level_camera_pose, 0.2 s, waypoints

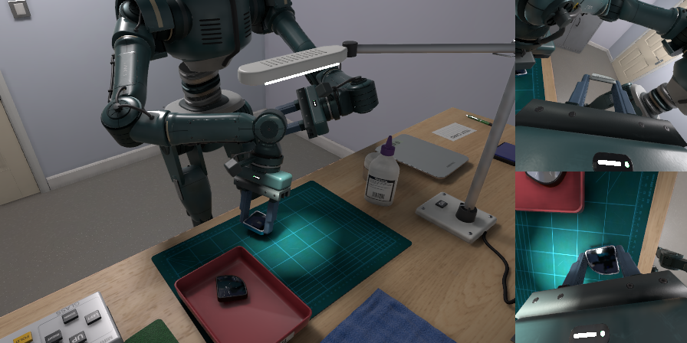R -17 501 587, -16 96 -24, -81 1 58, 52. L 23 354 760, -95 31 4, -11 -46 88, 41. Camera 535, -2 54 84, 100 3 0
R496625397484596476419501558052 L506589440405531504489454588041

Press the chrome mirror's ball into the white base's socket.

R495619397487596474416503554042 L506589440405531504489454588033
